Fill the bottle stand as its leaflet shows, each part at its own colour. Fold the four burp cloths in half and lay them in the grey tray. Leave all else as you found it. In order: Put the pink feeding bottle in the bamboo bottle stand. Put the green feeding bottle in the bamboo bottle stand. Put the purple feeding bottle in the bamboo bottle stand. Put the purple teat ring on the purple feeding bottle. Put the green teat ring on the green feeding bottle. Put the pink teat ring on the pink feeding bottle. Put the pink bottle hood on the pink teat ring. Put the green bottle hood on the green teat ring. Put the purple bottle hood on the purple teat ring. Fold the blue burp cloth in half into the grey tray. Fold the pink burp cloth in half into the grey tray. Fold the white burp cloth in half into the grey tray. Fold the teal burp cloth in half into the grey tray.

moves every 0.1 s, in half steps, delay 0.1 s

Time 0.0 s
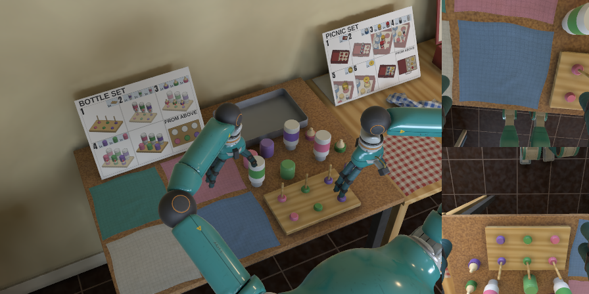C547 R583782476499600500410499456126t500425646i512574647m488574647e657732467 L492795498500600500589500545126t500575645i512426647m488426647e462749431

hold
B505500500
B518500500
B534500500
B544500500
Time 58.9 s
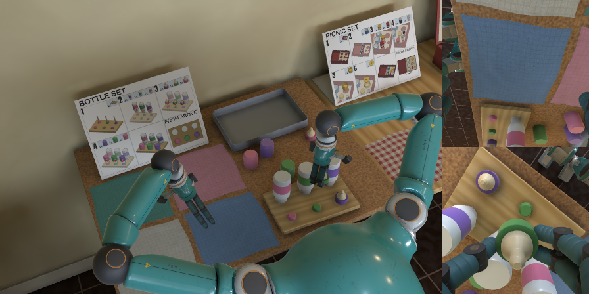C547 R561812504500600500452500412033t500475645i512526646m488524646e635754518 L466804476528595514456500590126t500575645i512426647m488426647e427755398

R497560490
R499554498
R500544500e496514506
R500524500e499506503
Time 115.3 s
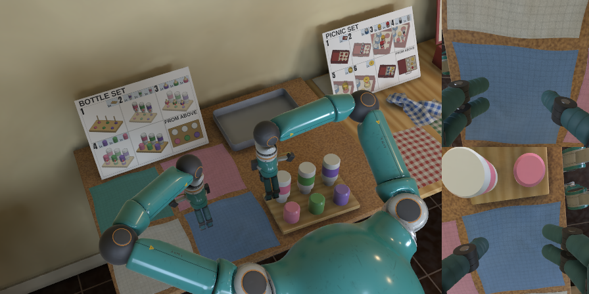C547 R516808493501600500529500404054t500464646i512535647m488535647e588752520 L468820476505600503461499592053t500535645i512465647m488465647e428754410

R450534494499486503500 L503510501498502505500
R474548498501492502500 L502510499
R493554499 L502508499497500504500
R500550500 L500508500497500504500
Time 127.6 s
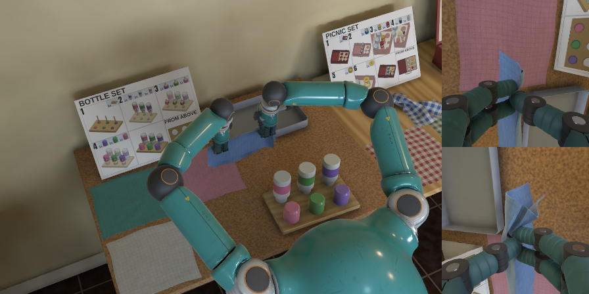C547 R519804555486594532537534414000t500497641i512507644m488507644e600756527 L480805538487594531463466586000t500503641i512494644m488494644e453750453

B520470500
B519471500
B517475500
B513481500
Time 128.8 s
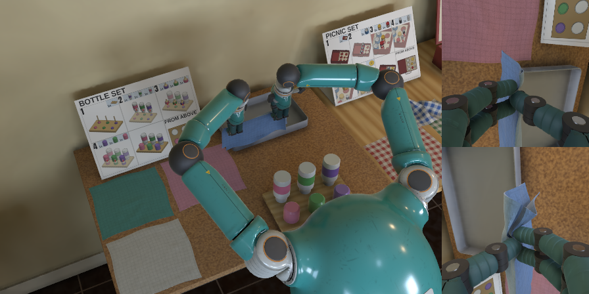C547 R530805574486594531537534413000t500497641i512507644m488507644e612756547 L491805557487594531463466586000t500503641i512494644m488494644e464750473

B503495500
B504494500
B505494500
B505493500
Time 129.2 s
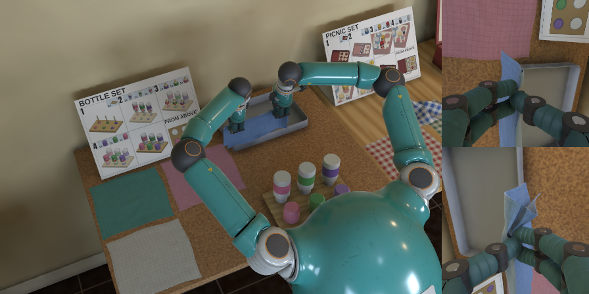C547 R531805576486594531537534413000t500497641i512507644m488507644e613756549 L492805559487594531463466586000t500503641i512494644m488494644e466750475

B505493500
B505492500
B505492500
B505492500
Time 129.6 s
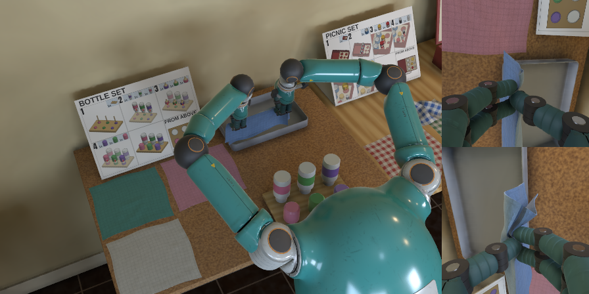C547 R533805580486594531537534413000t500497641i512507644m488507644e615756553 L494805563487594531463466586000t500503641i512494644m488494644e467750478

B506492500
B506491500
B506491500
B506491500
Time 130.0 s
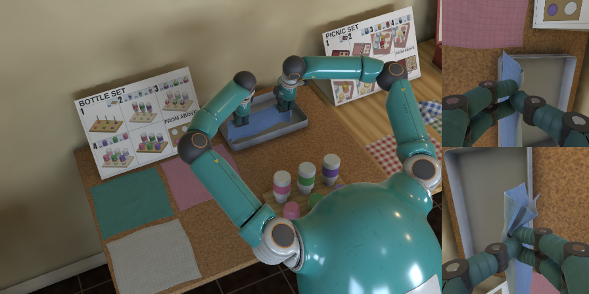C547 R535805584486594531537534413000t500497641i512507644m488507644e617756557 L496805567487594531463466586000t500503641i512494644m488494644e470750482

B506491500
B506491500
B506491500
B505492500
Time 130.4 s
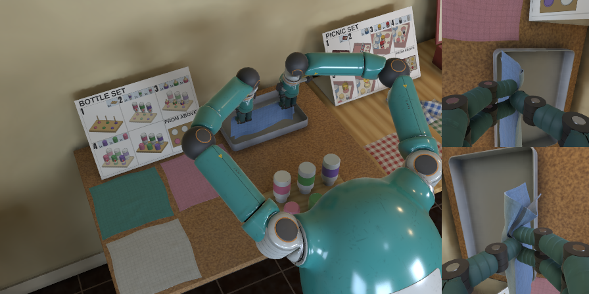C547 R538805588486594531537534413000t500497641i512507644m488507644e619756561 L499805571487594531463466586000t500503641i512494644m488494644e472750486

B505492500
B505492500
B505493500
B505494500
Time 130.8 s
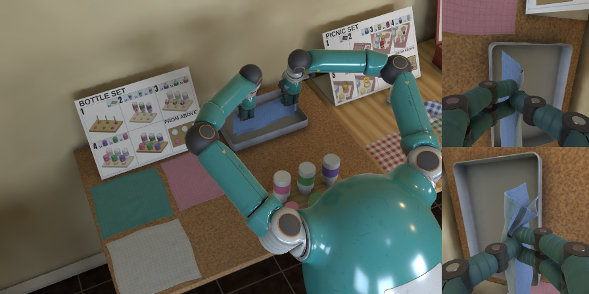C547 R540805591486594531537534413000t500497641i512507644m488507644e622756564 L501805575487594531463466586000t500503641i512494644m488494644e474750490

B504494500
B504494500
B503495500
B503495500
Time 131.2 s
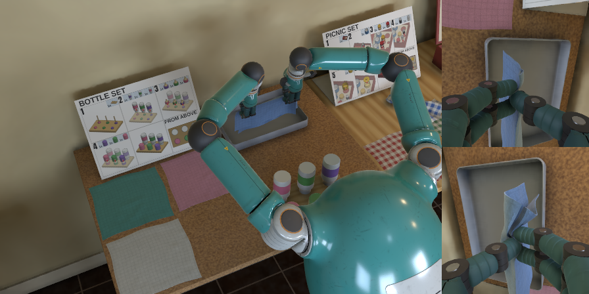C547 R542805594486594531537534413000t500497641i512507644m488507644e623756567 L503805577487594531463466586000t500503641i512494644m488494644e476750493

B502496500
B502497500
hold
B501499500
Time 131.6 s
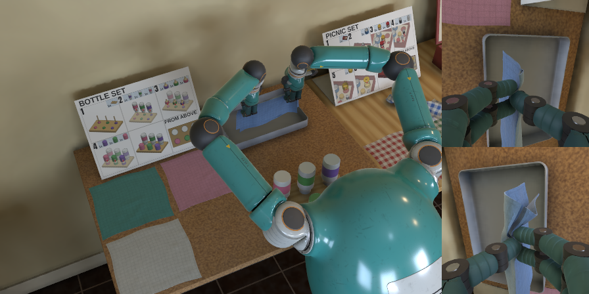C547 R543805596486594531537534413000t500497641i512507644m488507644e624756569 L504805579487594531463466586000t500503641i512494644m488494644e477750495

hold
hold
hold
hold
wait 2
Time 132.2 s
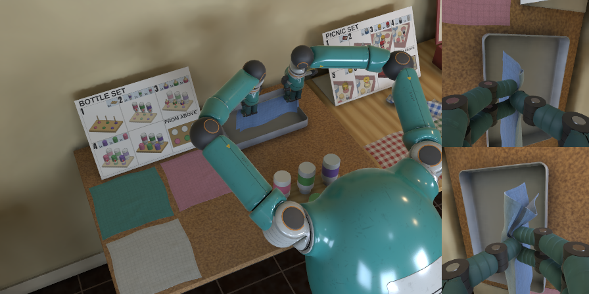C547 R543805596486594531537534413000t500497641i512507644m488507644e625756569 L504805579487594531463466586000t500503641i512494644m488494644e477750495

hold
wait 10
R500506504494500496500 L498506505494500496500
R498514510486500494500 L498514510486500494500
R497522515480500492500 L497522515480500492500
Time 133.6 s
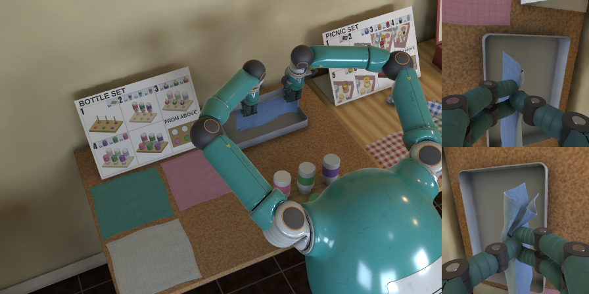C547 R543805596487595530537532413000t500497641i512507644m488507644e624756569 L504805579488595529463468587000t500503641i512494644m488494644e478750496

R498526517478500491500 L498524519478500491500
R497528520476500488500 L498526521477500490500
R497530520476498488500 L497530520477500490500
R495534516482498491500 L498534517483500493500
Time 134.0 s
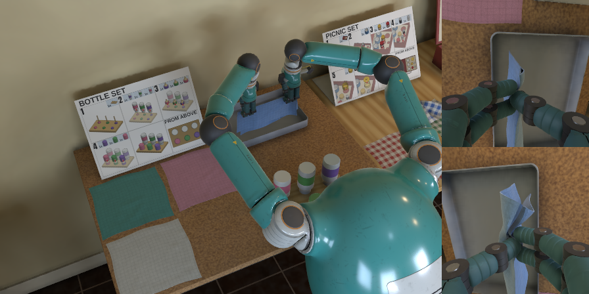C547 R542810599494599513538515409000t500497641i512506644m488507644e616761570 L503811583494599513461486591000t500503641i512494644m488494644e484756504

R496536513491500496500t500522485 L497534515491500496500
R496532513496500497500 L496532513495500498500
R494530514497500499500 L494528514
R493524517 L493524517
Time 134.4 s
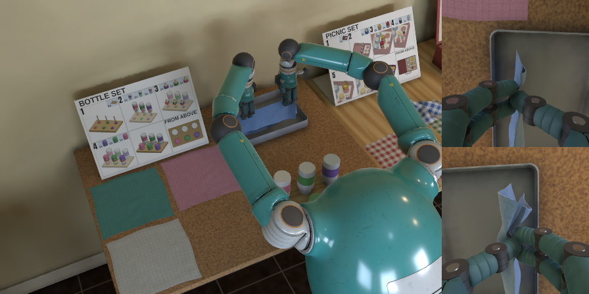C547 R542818603499600504540504408000t500497641i512506644m488507644e610766569 L502818586499600504461496592000t500503642i512494644m488494644e490763511

R493518517 L493520517
R492514515 L494516514
R495512512 L495512512
R496506506 L496506506
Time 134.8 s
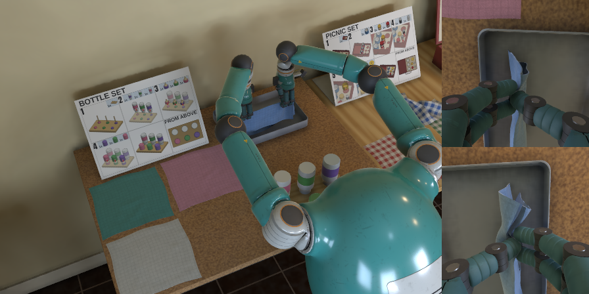C547 R540822606499600503539503408000t500497641i512506644m488507644e606769569 L501823589498600503461496592000t500504642i512494644m488494644e493766513

L499500503500500500500
hold
L500500500
hold
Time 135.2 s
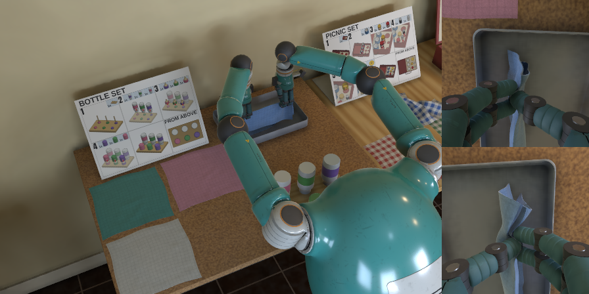C547 R540823607499600503540504408000t500497641i512506644m488507644e605770569 L501823590498600503461496592000t500503642i512494644m488494644e494767514

hold
hold
hold
hold
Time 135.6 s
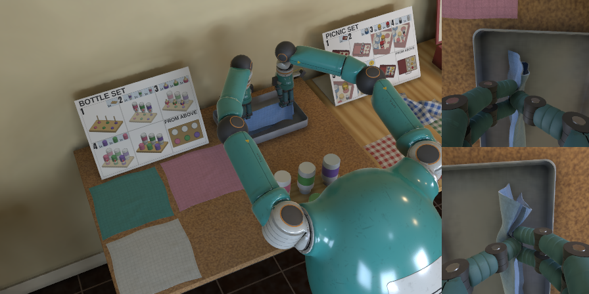C547 R540823607499600504539504408000t500497641i512506644m488507644e606770569 L501823590498600503461496592000t500503642i512494644m488494644e494767514

hold
R499508503 L499506503
R498516505 L498514505
R495520512503500501500 L497520511503500501500
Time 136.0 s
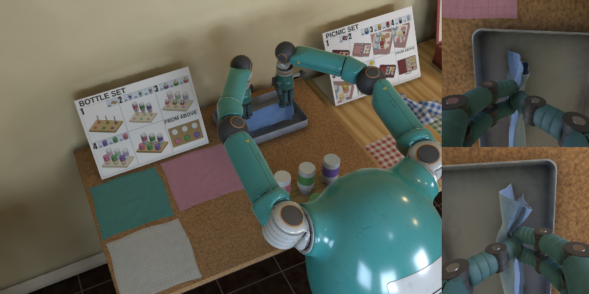C547 R540824607499600504540504408000t500497641i512506644m488507644e605770569 L500824591498600503461496592000t500503642i512494644m488494644e495768514

R491518518504500503500 L491520518505500502500
R489518522506500504500 L488518524506500504500
R489518526508500503500 L489518526508500503500
R490520528511500503500 L491518527511500503500
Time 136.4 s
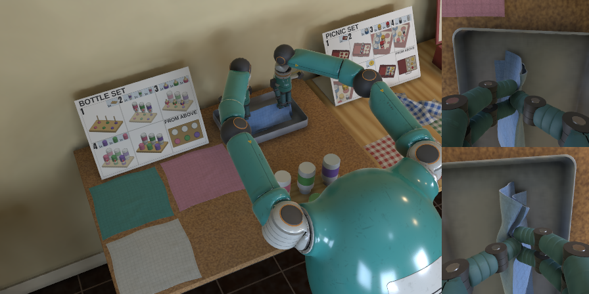C547 R538828612497600507539508408000t500497641i512506644m488507644e603772568 L499828595497600507461492592000t500503642i512494644m488494644e497771516

R488520524512500505500 L489520526512500505500
R488522524512500505500 L488522524512500505500
R490524523512500505500 L490524523512500505500
R490524523513500507500 L491524522512500505500
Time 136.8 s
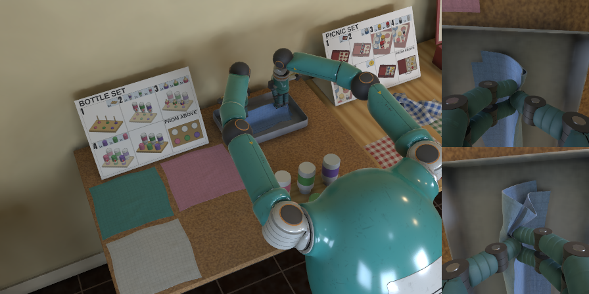C547 R535833617494599515539517409000t500497641i512506644m488507644e602775568 L496833601494599515461483591000t500503641i512494644m488494644e498774517

R491524522513500507500 L491524522514500506500
R492524520514500506500 L491524522514500506500
R491524518513500504500i500480490 L492524520512500505500
R491524518512500505500 L493524517511500503500
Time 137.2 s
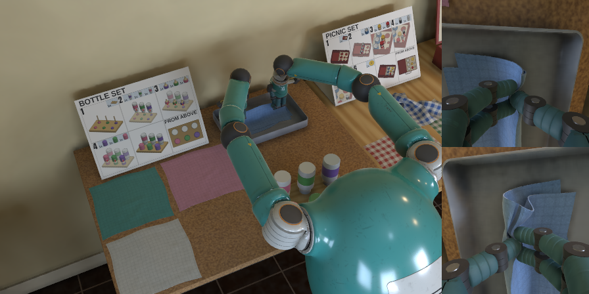C547 R533838622489596525538527412000t500497641i512506644m488507644e603778569 L494838606489596525462473588000t500503641i512494644m488494644e496776517

R492524515509500504500 L494522514511500503500
R495520512506500504500 L495522512509500504500t500478485
R496520509506500504500 L495520512506500504500m500520489
R496518509506500504500 L496518509505500502500
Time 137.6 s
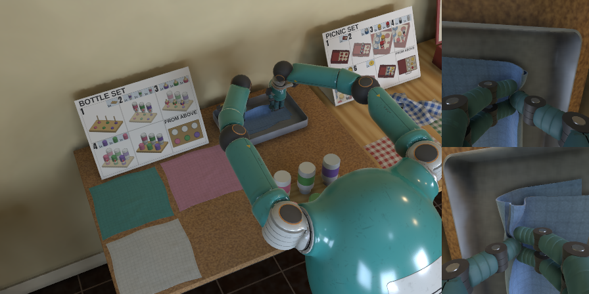C547 R532843626487594531537534414000t500497641i512506644m488507644e603780569 L493843609486594532463466586000t500503641i512494644m488494644e495779516

R496514509 L497514508
R496512506503500501500 L496512506503500501500
R498512505503500501500 L498510505503500501500
hold
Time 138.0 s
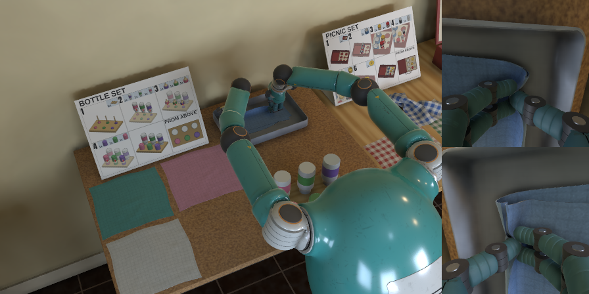C547 R531846627485593534537537415000t500497641i512506644m488507644e603782569 L492846611486593534463463585000t500503641i512494644m488494644e496781517

L498504501
hold
hold
L500500500
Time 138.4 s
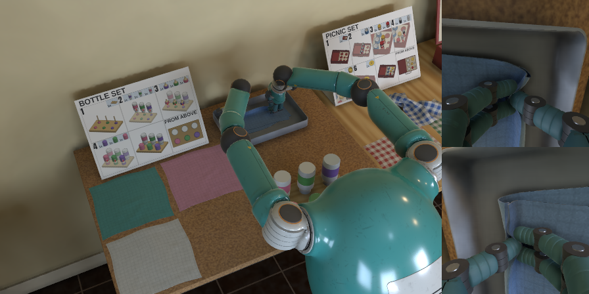C547 R531847627485593534537537415000t500497641i512506644m488507644e603783569 L492847611485593534463463585000t500503641i512494644m488494644e496782517

hold
R500500500500498500500 L501500497500498500500
R500500500500496500500 L504500494500496500500
R501500502500494500500 L504498491500494500500
R501500502500494500500 L505498488500492500500
R500500500500494500500 L503498489500492500500
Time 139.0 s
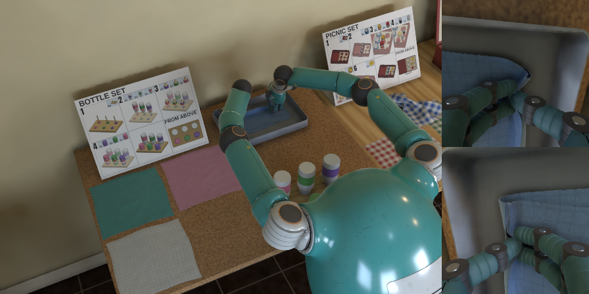C547 R531847628484593534539537416000t500497641i512506644m488507644e604783570 L492846610485593534461463584000t500503641i512494644m488494644e495780516

R499500498500494500500 L504500491500494500500
R500500500500494500500 L505500493500494500500
R500500500500494500500 L505498493
R498498501500494500500 L504498494498496501500
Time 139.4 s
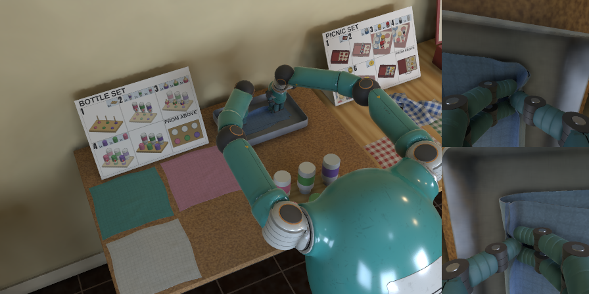C547 R531847628483593533543537418000t500497641i512506644m488507644e604783570 L493846608483593533457462582000t500503641i512494644m488494644e493779515

R498498501500496500500 L504498494498496501500
L503500496500498500500
hold
hold
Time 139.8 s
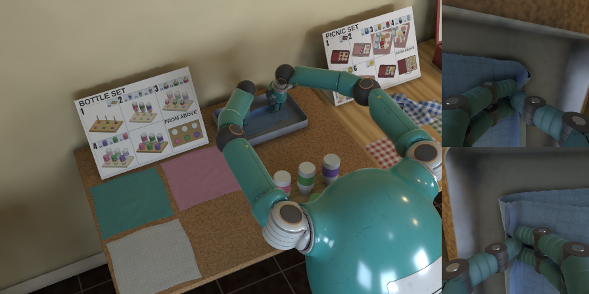C547 R531846628482593533545537419000t500497641i512506644m488507644e605783570 L494846606482593533455463581000t500503641i512494644m488494644e493778515

hold
R500498500t500519488i500484491m500484492 L500498500t500482488i500516491m500516491
R500496500t500502497i500498497m500498498 L500496500t500498498i500502498m500502498
R500496500t500482503i500515502m500515502 L500494500t500518503i500485501m500484501
R500496500t500474504i500521502m500521502 L500494500t500526504i500479502m500478502
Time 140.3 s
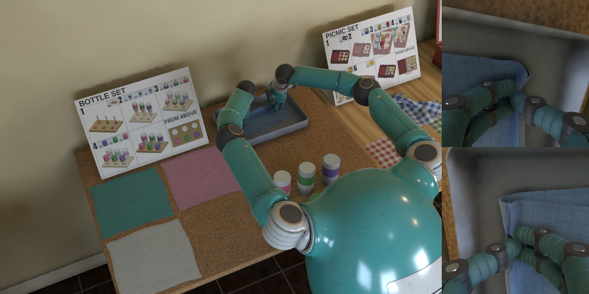C547 R531846628482593533545537419000t500496641i512507644m488508644e605783570 L494845606482593533455463581000t500504641i512493644m488493644e492777515

R500494500t500474504i500521502m500521502 L500494500t500525504i500479502m500478502
R500492500t500487502i500512501m500511501 L500494500t500513501i500488501m500488501
R500492500 L500492500i500496501m500496501
R500492500i500501500 L500490500
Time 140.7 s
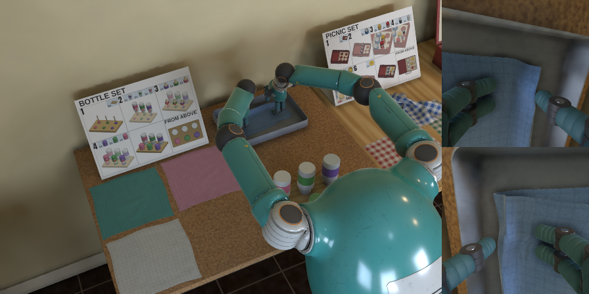C547 R531844628482593533545537419040t500471645i512528646m488528646e605782570 L494844606482593533455463581040t500529645i512472646m488472646e492777515

R500490500 L500488500
R500488500 L500488500t500499501
R500492500
hold
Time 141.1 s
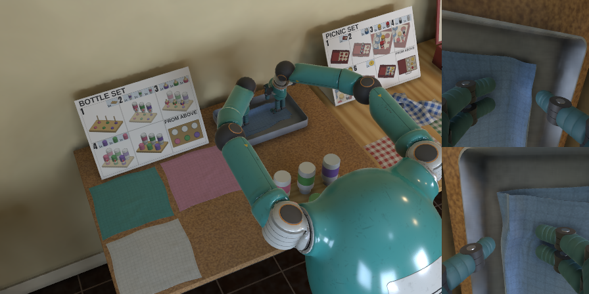C547 R531842628482593533545537419041t500470646i512528646m488528646e605781570 L494842606482593533455463581040t500529645i512472647m488472647e492775515

hold
hold
R503482496 L503484496
R506462490 L504466491
R508448480497500499500 L505450484
